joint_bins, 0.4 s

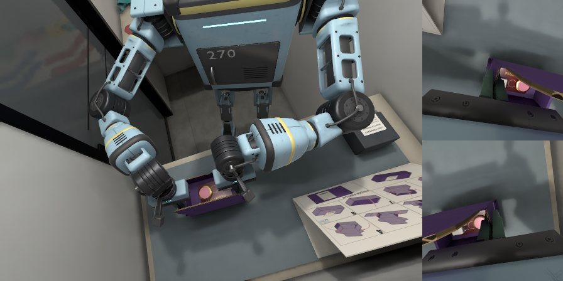R joints 82 31 -72 84 67 -84 30, 572 -171 150, 25 9 -96, 32 -95 0, 3. L joints 83 9 -76 83 58 -99 88, 507 12 149, 24 8 -97, 33 -94 0, 3. Torso joints 512. Base. Camera 602 57 798, -37 -21 -91, -9 98 -19

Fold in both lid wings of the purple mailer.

127 125 129 129 120 123 161 112 127 121 131 118 124 119 155 112 128 128 128 128
